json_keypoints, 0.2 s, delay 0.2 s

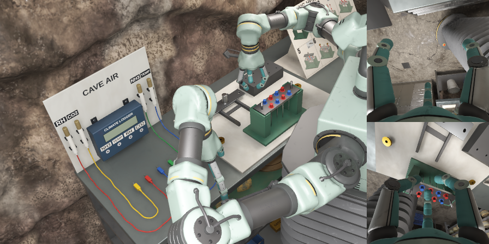R 442 -249 196, 0 0 -100, -44 -90 0, 33, tips 0 -24 147, 21 12 147, -21 12 147. L 324 300 346, 0 0 -100, 0 -100 0, 142, tips 0 82 147, 71 -41 147, -71 -41 147. Base. Camera -70 863 1159, 45 -59 -67, -86 -50 -14
{"right": {"points": [442.4, -248.3, 315.9, 453.5, -224.9, 195.8, 430.2, -272.3, 196.0], "thumb": [0.0, -24.5, 146.7], "index": [21.2, 12.0, 146.6], "middle": [-21.3, 12.0, 146.7]}, "left": {"points": [323.8, 300.5, 465.9, 323.6, 219.4, 345.9, 323.6, 381.5, 345.9], "thumb": [0.0, 82.0, 146.6], "index": [71.1, -41.1, 146.5], "middle": [-71.1, -41.0, 146.5]}, "base": [0.0, 0.0, 0.000]}

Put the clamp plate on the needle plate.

{"right": {"points": [545.5, -277.4, 307.6, 562.0, -257.6, 187.4, 528.5, -299.1, 187.8], "thumb": [0.0, -24.2, 146.5], "index": [21.3, 11.9, 146.9], "middle": [-21.6, 12.1, 146.9]}, "left": {"points": [324.3, 299.9, 465.9, 324.2, 218.9, 345.9, 324.2, 381.0, 345.9]}, "base": [0.1, -0.3, 0.000]}
